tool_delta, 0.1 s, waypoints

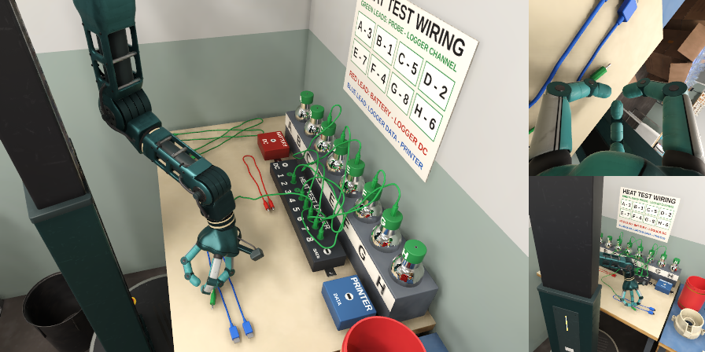R -129 754 486, -32 75 -58, -69 -60 -41, 20, tips 0 -18 137, 16 9 136, -16 9 137. Base. Camera 797, 1 65 76, 100 -1 0

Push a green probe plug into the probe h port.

R497499510495496497501t500499500i500500500m499500500 B500500500
